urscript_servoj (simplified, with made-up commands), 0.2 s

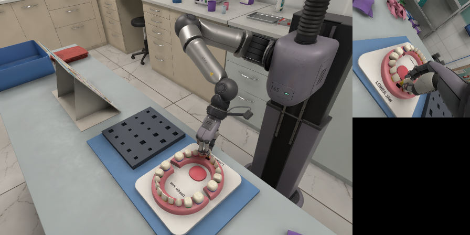R joints 119 40 58 127 -119 -61 88, 455 -35 86, 0 -1 -100, 99 15 0, 8, tips 13 29 105, 20 50 105, 5 50 106, -9 36 47. Torso joints 757. Base. Camera 837 300 645, -47 -61 -64, -76 64 -5
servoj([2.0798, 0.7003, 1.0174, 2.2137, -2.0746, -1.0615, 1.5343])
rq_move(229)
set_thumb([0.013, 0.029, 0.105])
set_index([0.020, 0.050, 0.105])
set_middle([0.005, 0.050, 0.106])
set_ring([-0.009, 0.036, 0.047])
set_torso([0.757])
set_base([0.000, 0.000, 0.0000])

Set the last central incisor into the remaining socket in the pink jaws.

servoj([2.0684, 0.6973, 1.0099, 2.2138, -2.0952, -1.0559, 1.5481])
rq_move(255)
set_thumb([0.013, 0.042, 0.101])
set_index([0.020, 0.046, 0.104])
set_middle([0.005, 0.043, 0.103])
set_base([0.000, 0.000, 0.0001])
